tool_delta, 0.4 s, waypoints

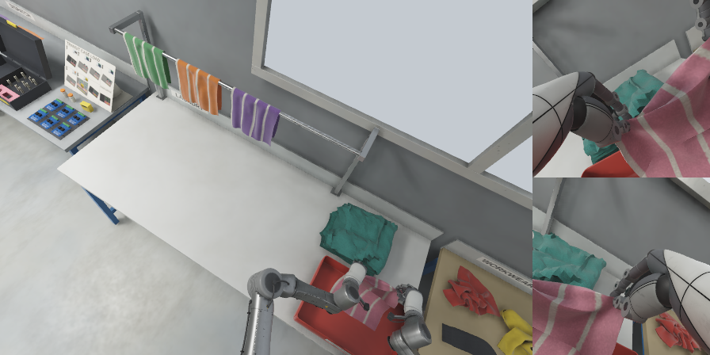R 708 1241 239, 9 93 36, 48 -36 80, 0, tips 19 53 131, 27 62 136, 5 59 134, -11 55 131. L 555 1293 331, 27 93 25, -48 36 -80, 0, tips 19 -50 131, 26 -63 137, 6 -61 136, -12 -54 131. Base. Camera 1461, 9 84 53, 99 -11 0

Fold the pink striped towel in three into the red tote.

R496494541508501501500t503530481i493473487m500490495 L496506541492500499500t504468481i494528487m499513493r500500500
